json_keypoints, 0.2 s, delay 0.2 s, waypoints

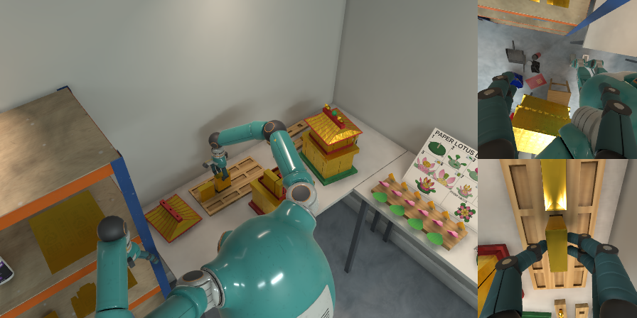R 585 -283 849, 2 0 -100, 99 -11 2, 25, tips 0 -21 145, 12 20 146, -12 21 146. L 199 349 1200, 0 0 -100, 0 -100 0, 126, tips 0 75 145, 12 -74 147, -12 -74 147. Base. Camera -486 482 2268, 54 -45 -71, -68 -73 -5
{"right": {"points": [582.1, -282.7, 969.4, 562.6, -280.9, 848.9, 607.1, -285.8, 849.9], "thumb": [0.0, -21.4, 145.1], "index": [11.5, 20.3, 146.4], "middle": [-11.5, 20.7, 146.4]}, "left": {"points": [199.6, 348.8, 1320.0, 199.5, 275.8, 1200.0, 199.3, 421.9, 1200.0], "thumb": [0.0, 75.1, 145.5], "index": [11.5, -74.0, 146.6], "middle": [-11.5, -74.0, 146.6]}, "base": [0.0, 0.0, 0.000]}

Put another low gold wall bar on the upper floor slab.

{"right": {"points": [547.0, -311.4, 1048.3, 535.2, -310.7, 927.9, 565.1, -314.0, 928.7], "thumb": [0.0, -12.8, 142.3], "index": [11.5, 14.1, 144.4], "middle": [-11.5, 15.3, 144.9]}, "left": {"points": [199.4, 348.8, 1319.8, 199.5, 275.7, 1199.8, 199.3, 421.8, 1199.7]}, "base": [0.0, 0.2, 0.000]}
